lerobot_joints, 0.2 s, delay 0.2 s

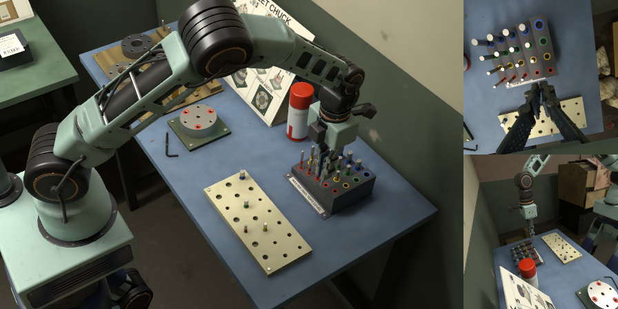R joints 28 44 25 92 -23 49 6, 565 -93 111, 0 1 -100, 0 -100 -1, 5. Torso joints 399. Base. Camera -52 -704 1080, 35 58 -74, 85 -52 -1
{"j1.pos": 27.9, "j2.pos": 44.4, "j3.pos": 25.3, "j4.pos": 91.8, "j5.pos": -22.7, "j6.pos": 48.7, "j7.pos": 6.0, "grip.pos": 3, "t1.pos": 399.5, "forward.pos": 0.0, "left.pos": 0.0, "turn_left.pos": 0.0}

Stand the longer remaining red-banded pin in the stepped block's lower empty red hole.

{"j1.pos": 26.8, "j2.pos": 48.2, "j3.pos": 25.9, "j4.pos": 87.8, "j5.pos": -24.7, "j6.pos": 49.1, "j7.pos": 7.5, "grip.pos": 0, "t1.pos": 399.5, "forward.pos": -0.1, "left.pos": 0.1, "turn_left.pos": 0.0}
